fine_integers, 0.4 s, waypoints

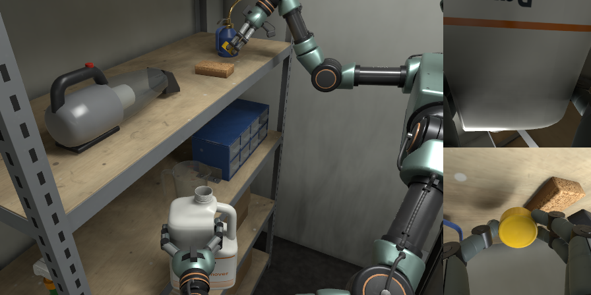R 685 -61 1435, 48 49 -73, -53 82 21, 37, tips 0 -28 145, 12 24 146, -12 28 146. L 531 458 1148, 56 -83 -5, 83 56 4, 105, tips 0 61 145, 12 -61 147, -12 -62 147. Camera 188 951 1741, 40 -75 -52, -88 -47 0
68500,-6077,143471,-6032,23752,5124,3685,0,-2803,14502,1151,2405,14624,-1151,2779,14648,53120,45813,114791,8087,14573,-7172,10540,0,6100,14543,1152,-6060,14663,-1151,-6239,14664

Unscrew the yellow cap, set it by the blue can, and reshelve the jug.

70287,-6033,143071,-4407,26961,2384,2252,0,268,13304,1151,215,13903,-1151,82,13747,60566,53133,114791,5019,15180,-4797,9039,0,2729,14512,1151,-3073,14686,-1152,-3426,14768
